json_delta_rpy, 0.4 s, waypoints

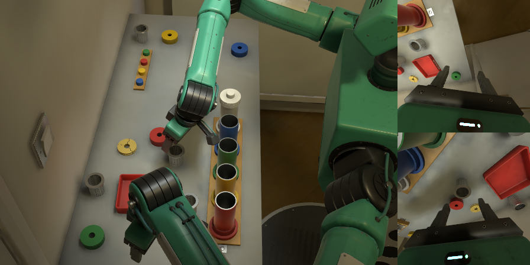R 523 41 105, 32 -12 -94, 34 94 0, 71. L 475 399 210, 17 -4 -99, 25 97 0, 71. Camera 267 815 1085, 15 -63 -76, -97 -24 1

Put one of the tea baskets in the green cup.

{"right": {"position": {"x": -0.3, "y": 0.4, "z": -42.3}, "rotation": {"roll": 0.2, "pitch": -0.2, "yaw": 0.1}}, "left": {"position": {"x": -0.3, "y": 0.0, "z": 0.3}}}
